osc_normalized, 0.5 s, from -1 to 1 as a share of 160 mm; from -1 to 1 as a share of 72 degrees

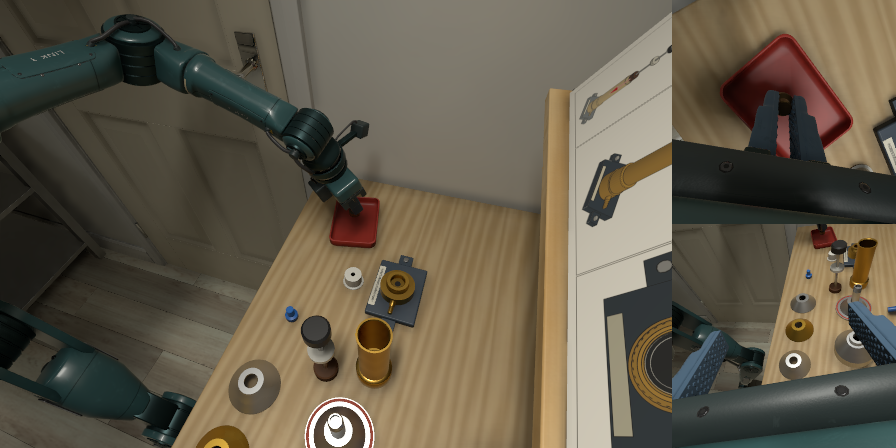R 443 -90 281, -22 88 -41, 97 26 4, 110. L 446 563 50, 22 26 -94, 77 -64 1, 12. Base. Camera 625 95 591, -28 58 -77, 94 35 -7

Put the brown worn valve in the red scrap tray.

[0.000, 0.000, 0.000, 0.000, 0.000, 0.000, -1.00, 0.001, 0.000, -0.087, 0.005, -0.003, 0.001, 0.88, 0.000, 0.000, 0.000]
